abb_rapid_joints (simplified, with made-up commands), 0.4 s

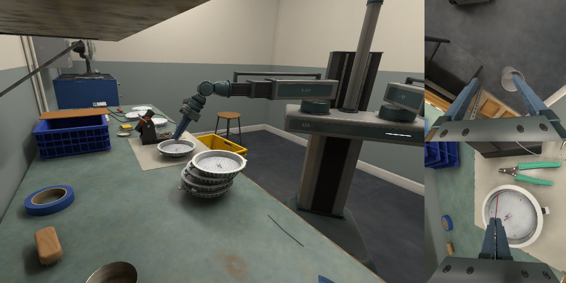R joints 61 73 73 10 -57 -108, 413 -741 83, 39 -40 -83, -58 58 -56, 2. L joints 0 155 188 0 -90 0, 793 169 41, 0 0 -100, 0 100 0, 80. Torso joints 551. Camera 1220 -340 397, -90 -27 -35, -30 95 3
T_ROB_R: MoveAbsJ [60.5,72.6,72.6,10.0,-56.9,-108.3], v10, fine, tool0;
T_ROB_R: g_MoveTo 1.8;
T_ROB_L: MoveAbsJ [0.0,155.1,187.6,0.0,-90.1,0.0], v10, fine, tool0;
T_ROB_L: g_MoveTo 80.0;
Set_torso [550.6];

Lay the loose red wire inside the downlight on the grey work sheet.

T_ROB_R: MoveAbsJ [59.9,83.2,83.2,7.6,-62.3,-106.6], v150, fine, tool0;
T_ROB_R: g_MoveTo 5.6;
